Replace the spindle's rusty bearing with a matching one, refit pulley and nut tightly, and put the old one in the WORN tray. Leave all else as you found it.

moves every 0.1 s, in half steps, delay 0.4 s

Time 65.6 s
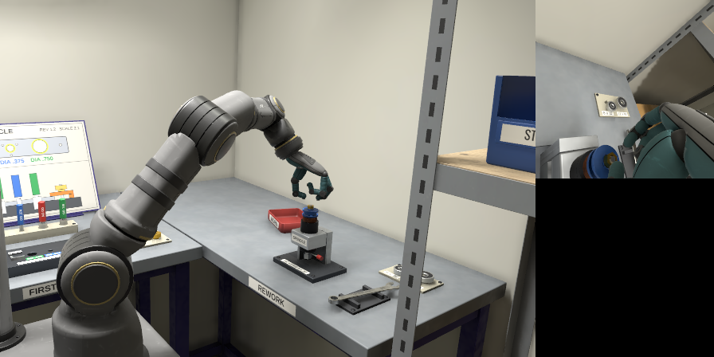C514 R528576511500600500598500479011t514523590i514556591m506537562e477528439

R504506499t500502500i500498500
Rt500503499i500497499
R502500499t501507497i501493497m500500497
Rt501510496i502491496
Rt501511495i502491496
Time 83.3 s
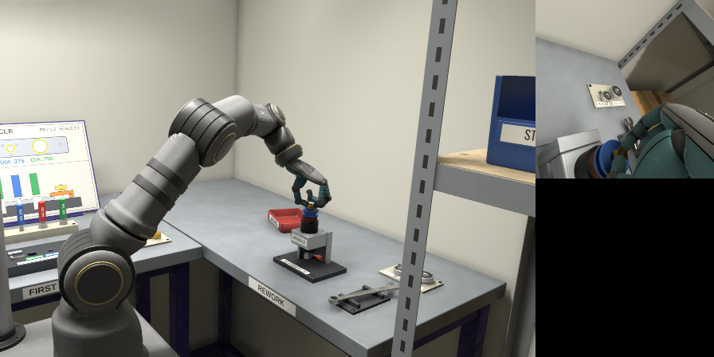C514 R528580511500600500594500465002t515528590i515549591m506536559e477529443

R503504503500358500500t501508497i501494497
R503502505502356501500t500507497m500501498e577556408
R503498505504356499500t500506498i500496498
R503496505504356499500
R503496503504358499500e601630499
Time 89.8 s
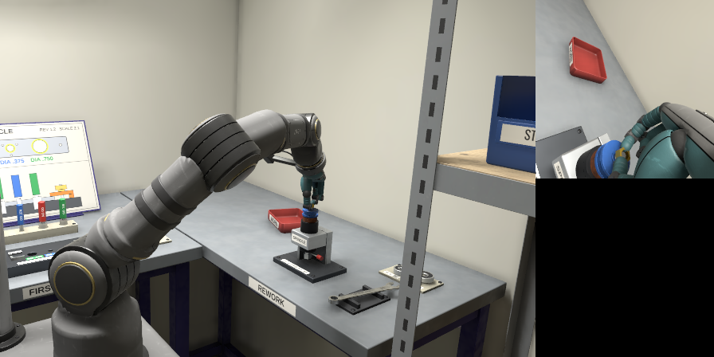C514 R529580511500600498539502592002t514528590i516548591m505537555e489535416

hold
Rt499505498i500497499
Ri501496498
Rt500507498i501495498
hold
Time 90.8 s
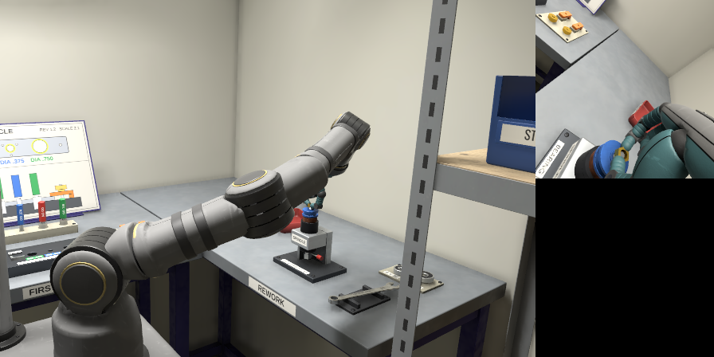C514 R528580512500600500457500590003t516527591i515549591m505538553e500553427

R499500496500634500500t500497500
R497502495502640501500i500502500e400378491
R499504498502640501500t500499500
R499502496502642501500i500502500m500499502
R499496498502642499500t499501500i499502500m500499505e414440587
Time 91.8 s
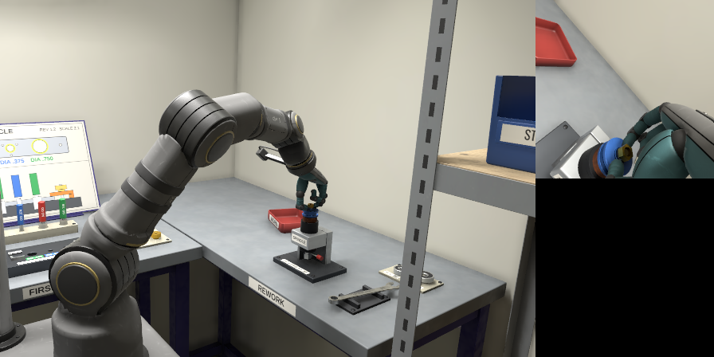C514 R528581511498600498584502555009t515524590i515554591m505537555e476524424

R501500498498526499500t500503498i500497498
R502502499500472500500t501509495i501493495m500500498
R504502499499420502500t502513493i502491493m500500497
R504500499499382502500i502492495e484464414
R504500501499364502500t502513494i502490495m500500497
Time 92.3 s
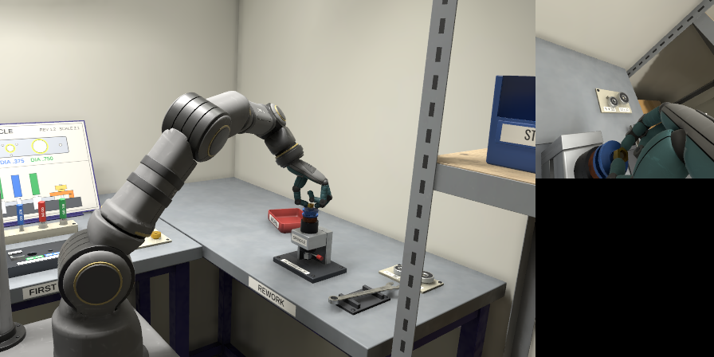C514 R528580511500600500596500471005t514526591i516551592m505537562e475528442

R503500503500358500500i501491496e524502405
R503500505500356500500t501511495m500500497
R503498505502356501500t501510496i498493497
R503496505504356501500t502509496i499493497m500500497
R503496505504356501500t502508497i500494498e613626471
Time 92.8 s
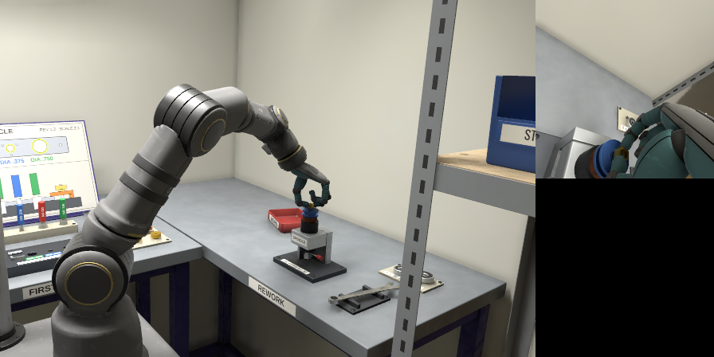C514 R529580511499600499597501524002t515528590i518549590m505537559e473523431

R503496505504356501500t502507497i501495498m500500498
R501498504504368501500t501506497m500501498
R499500504504390501500t500505498i500496498
R498500501503430503500t500503499i500498499m500500499
R500500500501474502500t499500500i501500500m500499501
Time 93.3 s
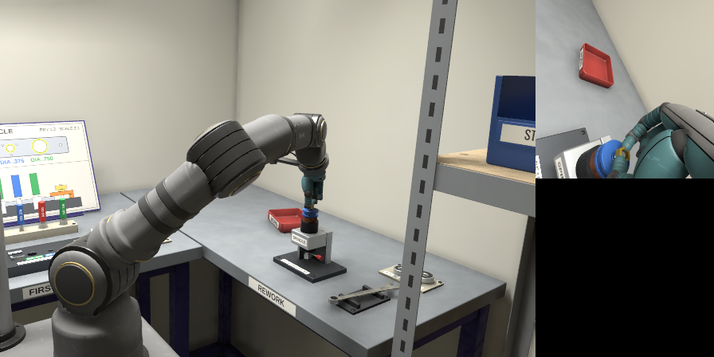C514 R529580511500600498529502596002t515528590i515549591m506537555e491537416

R501500498500528500500t500499500i501501500e497492474
R503500497500578500500t500499500i500502500
R501498496500616500500t500498500i499502500
R499498496502634501500t499497500i499503500
R497502495502640501500i500503500
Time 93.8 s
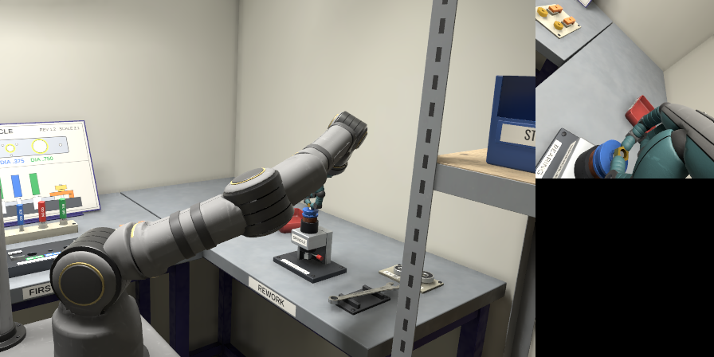C514 R529580512500600500462500593003t516527591i516549591m506537553e500552425

R497504495502640501500i500502500e385382535
R499502496502642501500m500500504
R501496498502642499500i499501500m500500505e416442586
R501492498503642497500m500500505
R501492498501642496500m500500504
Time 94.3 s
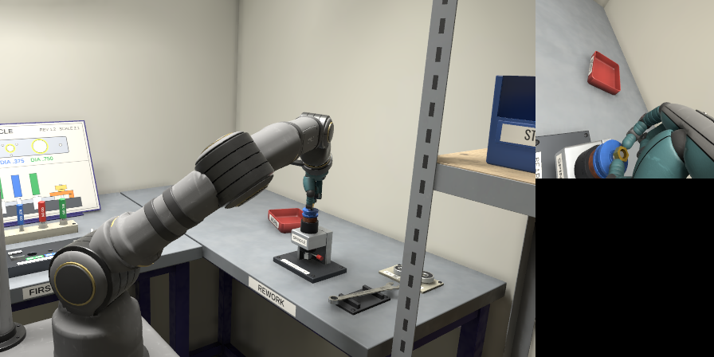C514 R529580511500600498537502593008t515524591i515553591m506537554e489535416

R500494500501632496500t500505500i500496500m500500504e512532593
R500496500499610498500
R500500500499570498500i501496500
R501502498498524499500t500503498i500498499m500501500
R502502499498472499500t501509494i501493495m500500498
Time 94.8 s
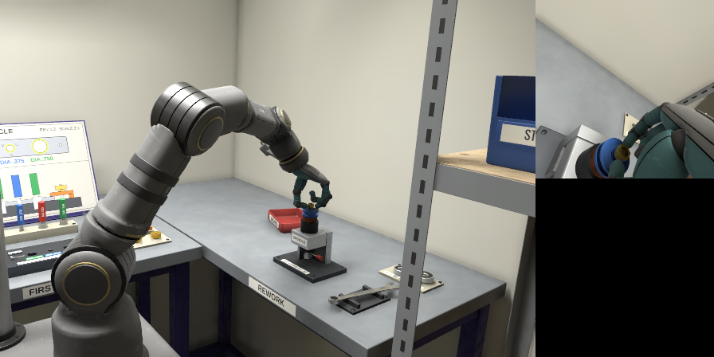C514 R528581510498600500599502516009t515524591i515555591m506536560e473523432

R504500499499420502500t502515491i502488492m500500497
R504500501499384502500t502513493i502490494e484464414
R504500501499364502500t502514494i501489495m500500497
R503500503499358502500t503513494i498490495e524500407
R503500503500356500500t502512494i501490495m500500497
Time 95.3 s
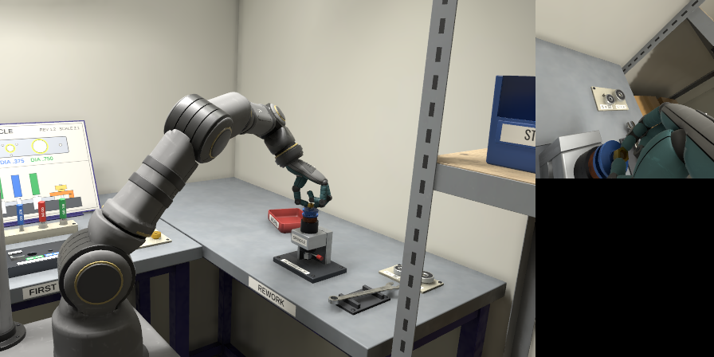C514 R528580511500600500596500473003t514527590i515549590m506537562e475527441

R503500505502356501500t501511495i502491496
R503496505504356499500t500509496i501493497m500500497e616604434
R503496505504356501500t500508497i501494497
R501496504504356501500t501507497i501494497m500500498
R501498504504368501500t501506497i501495497m500501498
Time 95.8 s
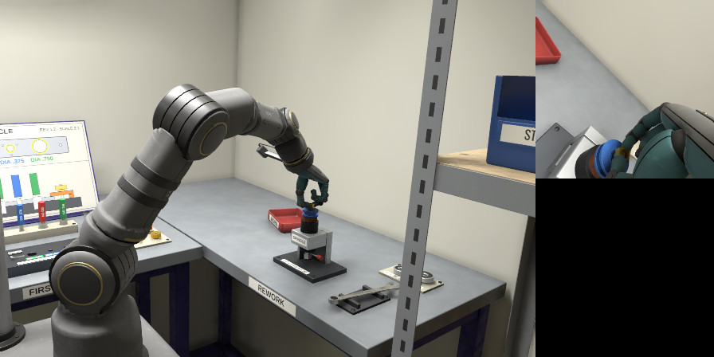C514 R529581511499600498580502561001t515529589i515548590m506537557e476524423

R499498504503390503500i501496498
R499500502503428503500t500503499i500498499
R500500500501472502500t499500500i500499500m500499501
R501498498502526501500t500499500i500501500e498492472
R501498496500578500500t500499500i500502500
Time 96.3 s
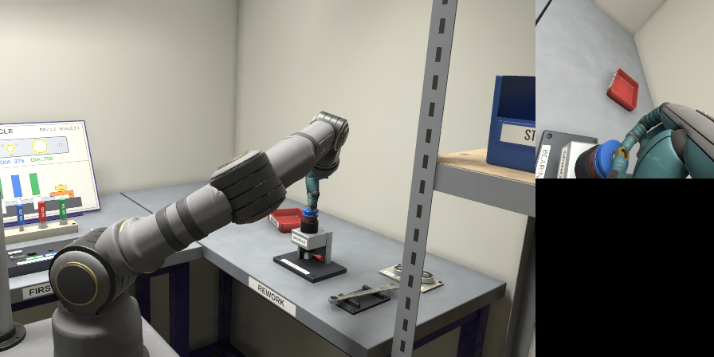C514 R529580512501600498490502599002t515528590i515549591m506537554e497546419

R502498494500616500500t500498500i500502500
R499500496500634500500t499497500i499503500
R499502496502640501500e397376495
R499504496502642501500t500499500
R499502496502642499500i500501500m500500502
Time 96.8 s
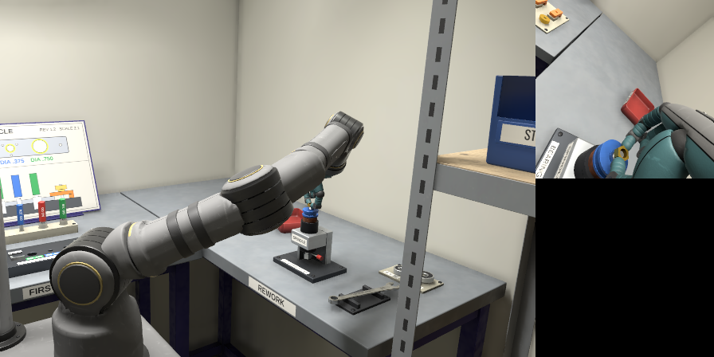C514 R529580512500600499479501598005t515526590i515550591m506536554e499549421

R499496498502642499500i500501500m500500505e414444585
R499490498503642497500i500501500m500500505
R501490498503644497500m500500505
R500494500501632496500
R500498500499610498500m500500502
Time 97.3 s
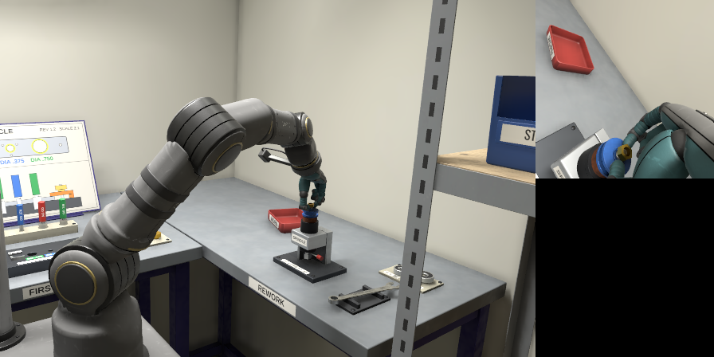C514 R528581511499600498571502570008t515524590i515553591m506536555e479525421

R498500499498576499500e521538563
R498500499498542499500m500500501
hold
hold
hold
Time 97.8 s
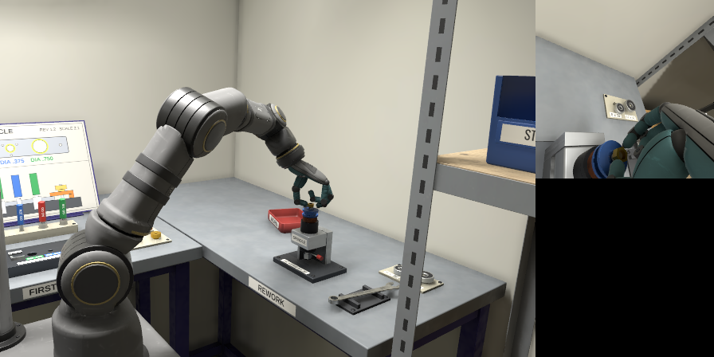C514 R529580510499600501598501481009t515524590i515554591m506536561e474526440

hold
Rt500505500i501496500
hold
Ri500496500
R502500499t500500499i500499499
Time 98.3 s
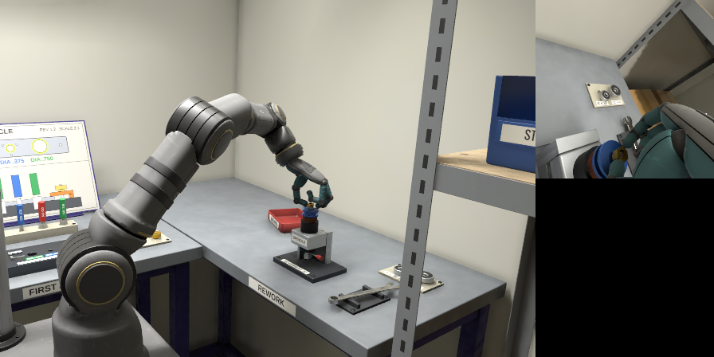C514 R528580510500600500593500463009t515524590i515554591m506536562e475529444

Rt501506497i501495497m500500498
Rt501512493i502489493m500500497
R502500499500494500500t501515492i502488493
R502500499500482500500t501513493i502489494m500500497
R504500499500452500500t502514494i502488494m500500497
R506500502499414502500t502512495i499489495
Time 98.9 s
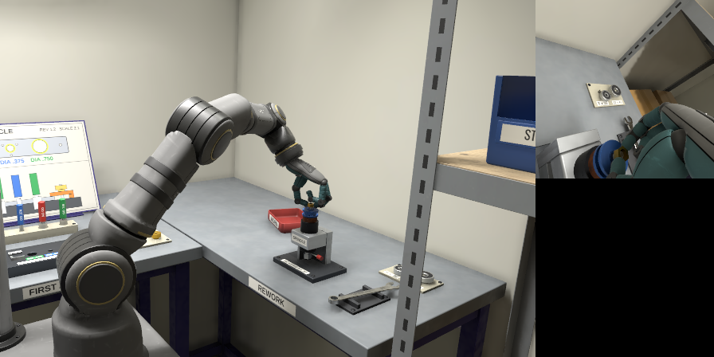C514 R528580511500600500593500463003t515527590i516550590m506536562e475529444

R506498502499382502500t503510495i497492496m500500497e484462414
R506500502500364500500t503509496i498494497
R506500502500358500500t503508497i500495498m500500497e522498404
R503500503502358501500t502507497i501496498m500501498
R503498503502358501500t501506498i501496498
